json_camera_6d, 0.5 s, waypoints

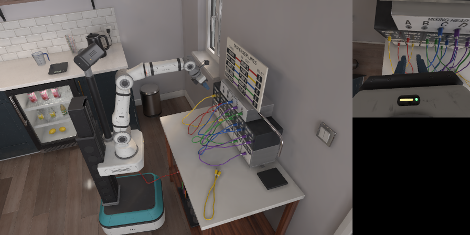R 186 -194 1560, 52 51 69, 42 55 -72, 28. Base. Camera 1997, -6 -78 -63
{"arm": {"position": [0.186, -0.194, 1.560], "rotation": [0.742, -0.667, -0.070, 0.424, 0.547, -0.722], "gripper": 0.028}, "base": [0.000, 0.000, 0.000]}

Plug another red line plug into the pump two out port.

{"arm": {"position": [0.040, -0.287, 1.666], "rotation": [0.655, -0.751, 0.078, 0.612, 0.467, -0.638], "gripper": 0.028}, "base": [0.000, 0.000, 0.000]}
